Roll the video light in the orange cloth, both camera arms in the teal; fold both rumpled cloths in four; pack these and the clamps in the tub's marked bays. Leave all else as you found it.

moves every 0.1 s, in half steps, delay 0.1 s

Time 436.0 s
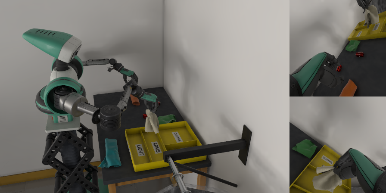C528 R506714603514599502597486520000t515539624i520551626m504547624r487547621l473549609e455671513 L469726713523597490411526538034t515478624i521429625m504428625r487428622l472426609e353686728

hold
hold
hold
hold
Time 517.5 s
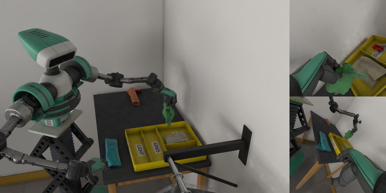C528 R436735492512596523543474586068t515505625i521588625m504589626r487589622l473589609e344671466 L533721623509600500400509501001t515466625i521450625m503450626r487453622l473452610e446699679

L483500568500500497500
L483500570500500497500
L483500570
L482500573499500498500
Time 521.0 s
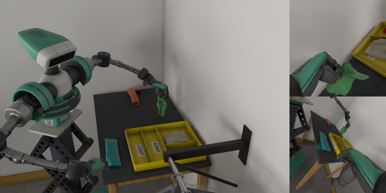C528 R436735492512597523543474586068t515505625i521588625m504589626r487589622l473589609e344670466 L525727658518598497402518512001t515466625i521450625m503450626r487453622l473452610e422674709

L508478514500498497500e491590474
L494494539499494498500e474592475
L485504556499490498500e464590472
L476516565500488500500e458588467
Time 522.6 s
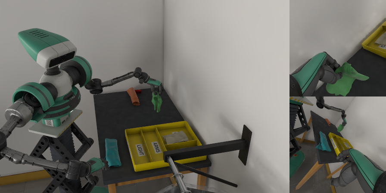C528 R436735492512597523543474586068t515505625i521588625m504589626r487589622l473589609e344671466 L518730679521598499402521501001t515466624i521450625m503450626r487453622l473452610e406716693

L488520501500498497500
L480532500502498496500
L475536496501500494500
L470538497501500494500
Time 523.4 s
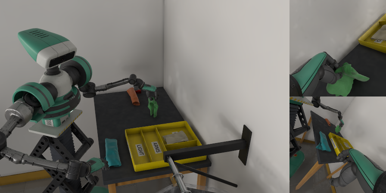C528 R436735492512596523543474586068t515505625i521588625m504589626r487589622l473589609e344671466 L510741679526596500404526501001t515466624i521450625m503450626r487453622l473452610e392722689

L462530493499500496500
L462528493498500494500
L462530493500500493500
L462530493501500494500
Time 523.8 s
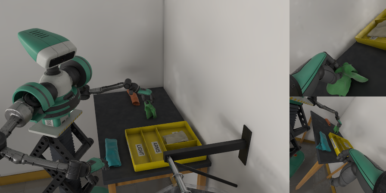C528 R436735492512596523543474586068t515505625i521588625m504589626r487589622l473589609e344671466 L502747677530595500405530500001t515466624i521450625m503450626r487453622l473452610e382724686

L461530492499500496500
L461528492499500496500
L461530492501500494500
L461528492501500494500
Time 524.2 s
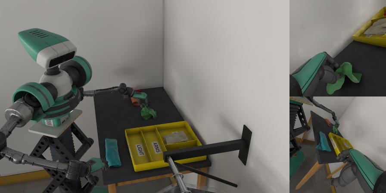C528 R436735492512596523543474586068t515505625i521588625m504589626r487589622l473589609e344671466 L494753676534594500406534500001t515466624i521450625m503450626r487453622l473452610e372724681

L460528493499500496500
L460526493499500496500
L461524492
L464522492500500497500
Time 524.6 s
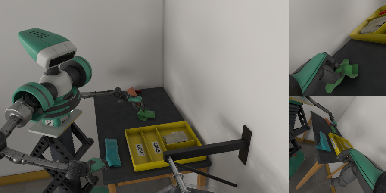C528 R436735492512596523543474586068t515505625i521588625m504589626r487589622l473589609e344671466 L487758674538593500407538500001t515466624i521450625m503450626r487453622l473452610e362723677

L467520492500502497500e466480498
L472516493500502497500e470478507
L479512496500500497500e480482510
L489506498
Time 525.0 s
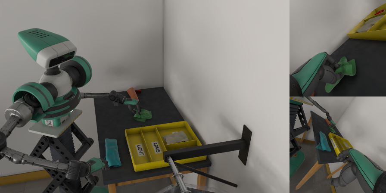C528 R436735492512596523543474586068t515505625i521588625m504589626r487589622l473589609e344670466 L480762673540592500408540501001t515466624i521450625m503450626r487453622l473452610e355719676

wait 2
L500500500
hold
Li499509497m501504498r501500500l500499500
L497500500t501492497i500502499m501498499r500494500l499495500
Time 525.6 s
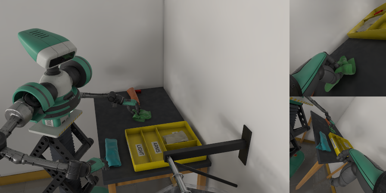C528 R436735492512597523543474586068t515505625i521588625m504589626r487589622l473589609e344671466 L478763673540591500409540500001t515466624i521450625m503450626r487453622l473452610e354718677

Lt500504499i501487501m500487500r499487501l497482501
L494500499t500512500i500484500m500480500r499478500l499477500
L494500499t500514501i500479500m500484500r500484500
L493500500i500486499m500489500r501491499
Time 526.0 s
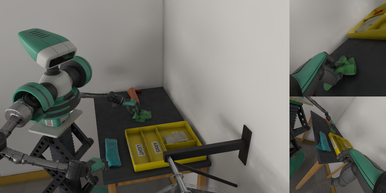C528 R436735492512597523543474586068t515505625i521588625m504589626r487589622l473589609e344671466 L478763673540591500409540500015t515469624i521441626m504438626r486440623l471435610e353718677

Lt500504500i500493500r501494499l501496499
L496500501
L496500501
L494500499
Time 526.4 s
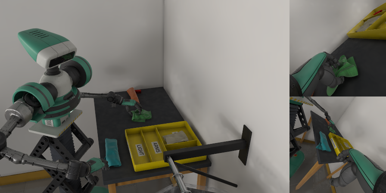C528 R435735492512596523543474586068t515505625i521588625m504589626r487589622l473589609e344671466 L477763673540591500409540500036t515479624i521427626m504428626r487428621l472426609e352717676

L494500499
hold
L496498501
hold
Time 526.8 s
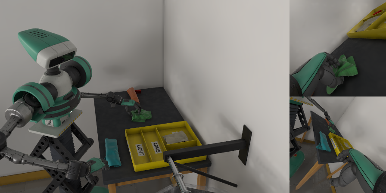C528 R435735492512596523543474586068t515505625i521588625m504589626r487589622l473589609e344671466 L476763673540591500409540500036t515479624i521427626m504427626r487427621l472426609e351717676

hold
L500500500
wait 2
L496484501500504503500
L491466502499506506500
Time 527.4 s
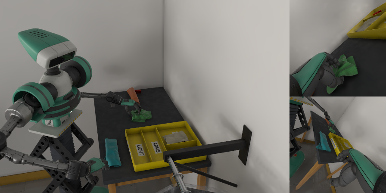C528 R436735492512596523543474586068t515505625i521588625m504589626r487589622l473589609e344671466 L475763673540591500409540500036t515479624i521427626m504427626r487427621l472426609e351716676

L486448505500510507500
L483444510500512510500
L482446516500516510500e498436561
L483452520502518509500e498436554
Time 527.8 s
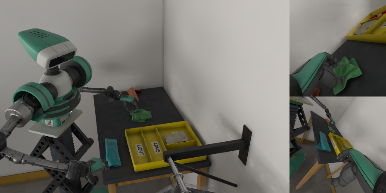C528 R436735492512596523543474586068t515505625i521588625m504589626r487589622l473589609e344671466 L472755674536593498407536506036t515479624i521427626m504427626r487427621l472426609e350708685

L483458530502520509500e502430553
L483460538502522509500e503428550
L483462548502522509500e500450530
L482466556502522509500e499482508
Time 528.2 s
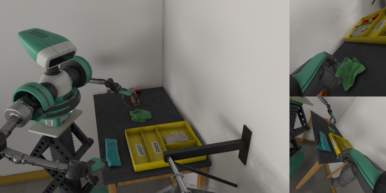C528 R435735492512596523543474586068t515505625i521588625m504589626r487589622l473589609e344671466 L469746679529596495406529520036t515479624i521427626m504427626r487427621l472426609e350694696

L479470566502520509500e502512493
L480474567502520509500e507530490
L484482559500518507500e514538489
L491490544499514506500e514534492
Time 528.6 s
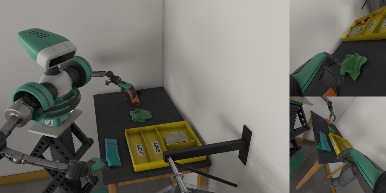C528 R435735492512596523543474586068t515505625i521588625m504589626r487589622l473589609e344671466 L464740692522597493409523534036t515479624i521427626m504427626r487427621l472426609e350695696

L495496524e511520494
hold
L500498500
hold
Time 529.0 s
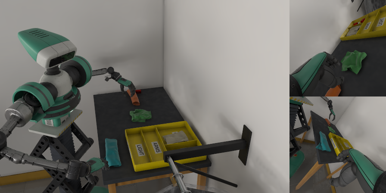C528 R436735492512597523543474586068t515505625i521588625m504589626r487589622l473589609e344670466 L463739698519598491410521539036t515479624i521427626m504427626r487427621l472426609e352699695

hold
L518502497t500505500i500496500m500495500r500495500l500495500e516518501
L536504495500502497500t500510500i500490500m500490500r500490500l500489500e536538498
L555508494499502496500t500511500i500489500m500489500r500489500l501491500e554556495
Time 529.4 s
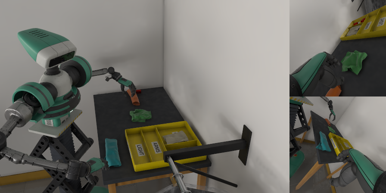C528 R435735492512596523543474586068t515505625i521588625m504589626r487589622l473589609e344671466 L465739697519598491410521539042t515482624i521425626m504425626r487424621l472422609e353700695

L564514492498502494500e559548498
L566520491496502495500l500497500e558532507
L561522492498504494500
L554526492
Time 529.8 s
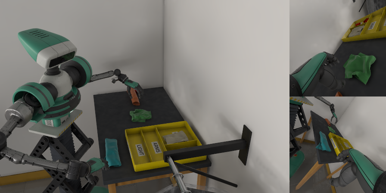C528 R436735492512597523543474586068t515505625i521588625m504589626r487589622l473589609e344671466 L478742695522597489412525541060t515491624i521416626m504416626r487415621l473414609e365709695

L550530493499502496500
L545532494498502494500
L544536495497504492500
L539542496497506492500
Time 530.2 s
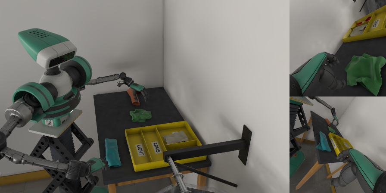C528 R436735492512597523543474586068t515505625i521588625m504589626r487589622l473589609e344671466 L488748694525596487414528542060t515491624i521416626m504415626r487415621l473413609e374712697

L532546496497506492500
L523542498497504492500
L513532498498502494500
L506518498
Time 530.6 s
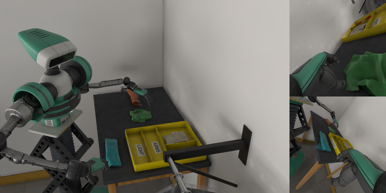C528 R436735492512597523543474586068t515505625i521588625m504589626r487589622l473589609e344671466 L494757693529594484417533545060t515491624i521416626m504415626r487415621l473413609e380716695

hold
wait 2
L500502500
L500506500
L498510501
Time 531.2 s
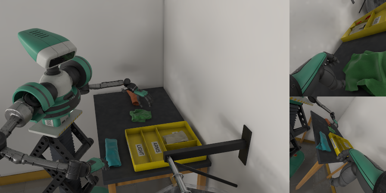C528 R436735492512597523543474586068t515505625i521588625m504589626r487589622l473589609e344671466 L495759693530594484417534545060t515491624i521416626m504415626r487415621l473413609e381717694

L498512501
L498512501
L500512500
L500512500
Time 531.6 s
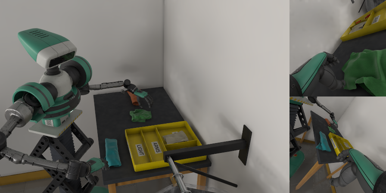C528 R436735492512597523543474586068t515505625i521588625m504589626r487589622l473589609e344671466 L495761693530594484417534545060t515491624i521416626m504415626r487415621l473413609e381718693

L500512500
L500512500
L500512500
L500512500
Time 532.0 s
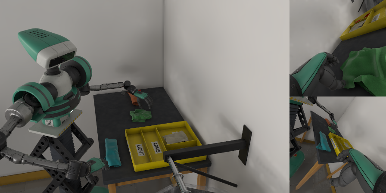C528 R436735492512597523543474586068t515505625i521588625m504589626r487589622l473589609e344671466 L495764693530594484417534545060t515491624i521416626m504415626r487415621l473413609e382719692

L500512500
L500510500
L500500500
L500498500
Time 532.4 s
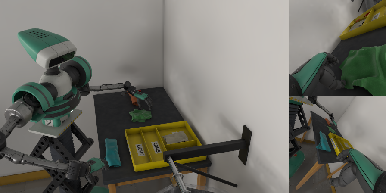C528 R435735492512596523543474586068t515505625i521588625m504589626r487589622l473589609e344671466 L495765693530594484417534545059t515490624i521416626m504415626r487415621l473413609e382719692

hold
hold
hold
hold
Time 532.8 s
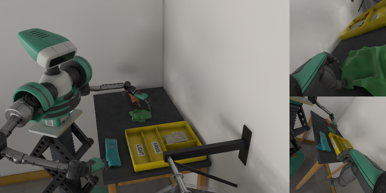C528 R436735492512597523543474586068t515505625i521588625m504589626r487589622l473589609e344671466 L495765693530594484417534545060t515490624i521416626m504415626r487415621l473413609e382719692

hold
L500502500
hold
L500502500
hold
L506502501
L510502500
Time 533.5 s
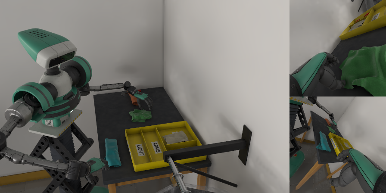C528 R435735492512596523543474586068t515505625i521588625m504589626r487589622l473589609e344671466 L495765693530594484417534545060t515490624i521416626m504415626r487415621l473413609e382719692

L514502502
L517500502
L518500501
L520498500
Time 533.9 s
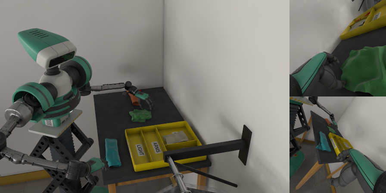C528 R435735492512596523543474586068t515505625i521588625m504589626r487589622l473589609e344671466 L497765693530594484417534545060t515490624i521416626m504415626r487415621l473413609e385719692

L520498497
L522496496
L522496496
L521498494
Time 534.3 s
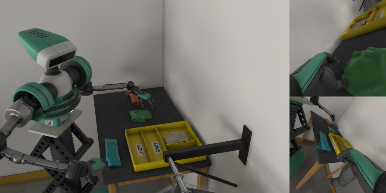C528 R436735492512597523543474586068t515505625i521588625m504589626r487589622l473589609e344671466 L500765693530594484417534545060t515491624i521416626m504415626r487415621l473413609e388719693

L521500492
L518502491
L518502491
L516504491
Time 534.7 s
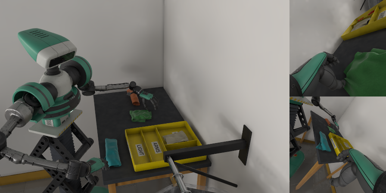C528 R436735492512597523543474586068t515505625i521588625m504589626r487589622l473589609e344671466 L505765691530594484417534545060t515491624i521416626m504415626r487415621l473413609e392719692

L516502491
L511504492
L508504494
hold
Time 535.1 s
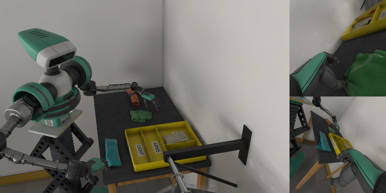C528 R435735492512596523543474586068t515505625i521588625m504589626r487589622l473589609e344671466 L508765689530594484417534545060t515491624i521416626m504415626r487415621l473413609e395719692

hold
hold
L500492500t500494500i500503500m500505500r500505500l500505500
L499482498t500489500i500509500m500511500r500511500l500511500
L496470495501490504500t500488500i500510500m500512500r500512500l500512500
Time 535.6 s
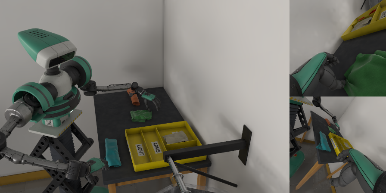C528 R435735492512596523543474586068t515505625i521588625m504589626r487589622l473589609e344671466 L508765689530594484417534545058t515490624i521416626m504417626r487416621l473415609e395719692

L489470488501480512500t500490500i500511500m500506500r500507500l500505500
L483476480502474516500t500497500m500505500r500505500l500505500
L480488477502472516500t500497500
L482496476504470515500i500503499m500503499
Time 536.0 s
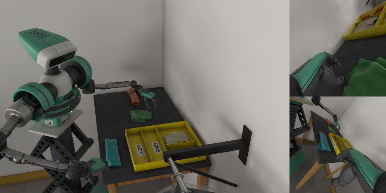C528 R436735492512597523543474586068t515505625i521588625m504589626r487589622l473589609e344671466 L506759687525596488411528535034t515477624i521429626m504428626r487428621l473425609e391717695

L482500476504470515500t501493499i500505499m500503499
L482502476503470518500t500499500i500500499m500501500
L482504476503470518500i500498500
L482508479503470518500
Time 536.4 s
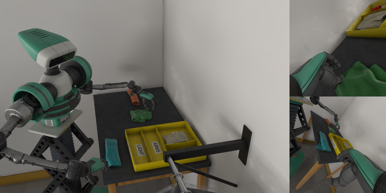C528 R436735492512597523543474586068t515505625i521588625m504589626r487589622l473589609e344671466 L502759682516599495403517517026t516473624i521433625m504431625r487430621l473428609e388718694

L483514480502472516500
L485518484502478513500t500501500
L489516488502484509500
L494510495
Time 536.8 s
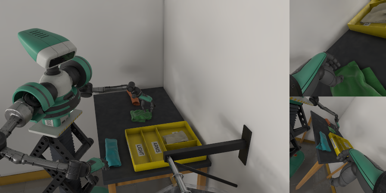C528 R436735492512597523543474586068t515505625i521588625m504589626r487589622l473589609e344671466 L498762679506600499400506498029t515475624i521431625m504431625r487430621l473428609e388721690

L497504500501498502500
hold
L500500500
hold
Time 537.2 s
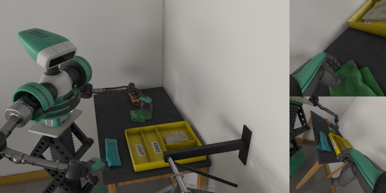C528 R436735492512597523543474586068t515505625i521588625m504589626r487589622l473589609e344671466 L498763678504600500400504495030t515476624i521431625m504431625r487430621l473428609e388722689

L499496506
L495490516
L490486530500498500500
L486486541
L484492549
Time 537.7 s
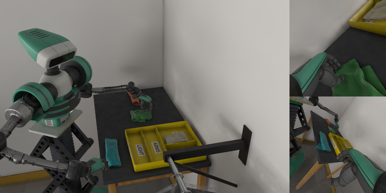C528 R436735492512596523543474586068t515505625i521588625m504589626r487589622l473589609e344671466 L497762681504600500400504494030t515476624i521431625m504431625r487430621l473428609e387721690

L483502550501500502500
L485508544
L488510534
L494508522
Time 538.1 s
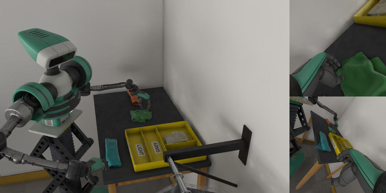C528 R435735492512596523543474586068t515505625i521588625m504589626r487589622l473589609e344671466 L493761691503600500400503494030t515476624i521431625m504431625r487430621l473428609e384719692

L497506510
hold
hold
hold
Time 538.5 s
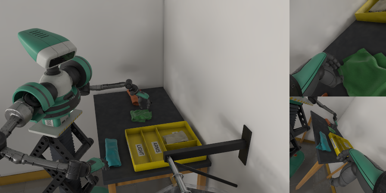C528 R436735492512596523543474586068t515505625i521588625m504589626r487589622l473589609e344671466 L493763693503600501400503494030t515476624i521431625m504431625r487430621l473428609e383719692

L497508500
L494518499
L492526499
L493524498
L496516498
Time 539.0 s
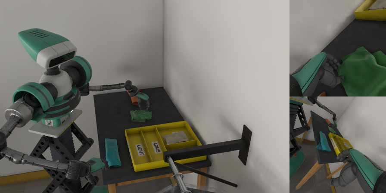C528 R436735492512597523543474586068t515505625i521588625m504589626r487589622l473589609e344671466 L492766693503600501400503494030t515476624i521431625m504431625r487430621l473428609e382719691

hold
hold
hold
hold
L500504500
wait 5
L498504501498500501500t500496500i500504500m500505500r500505500l500505500
hold
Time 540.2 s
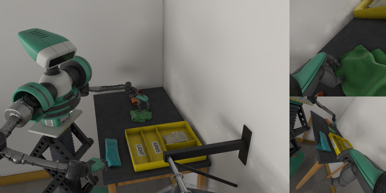C528 R435735492512596523543474586068t515505625i521588625m504589626r487589622l473589609e344671466 L491768693503600501400503494029t515475624i521431625m504431625r487430621l473428609e382720691

L501504502498500504500t500496500i500505500m500505500r500505500l500505500
L503502500499500506500t500496500i500505500m500506500r500505500l500505500
Lt500496500i500505500r500505500l500505500
L501504502t500496500i500505500m500506500r500505500l500505500
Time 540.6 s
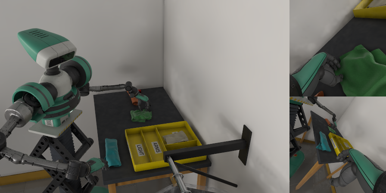C528 R435735492512596523543474586068t515505625i521588625m504589626r487589622l473589609e344671466 L491768693501600500400501494020t515471624i521436625m504437626r487436621l473435609e383719692

Lt500496500i500505500m500506500r500505500l500505500
Lt500495500i500505500m500505500r500505500l500505500
Lt500495500i500505500m500506500r500505500l500505500
L500504500t500495500i500505500m500505500r500505500l500505500
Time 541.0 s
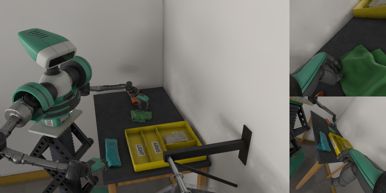C528 R435735492512596523543474586068t515505625i521588625m504589626r487589622l473589609e344671466 L491768693500600500400500494008t515467624i521442626m504445625r487443622l473441609e383719692

Lt500495500i500506500m500506500r500505500l500505500
Lt500494500i500506500m500505500r500505500l500505500
Lt500494500i500507499r500505500l500505500
Lt500492499r500504500
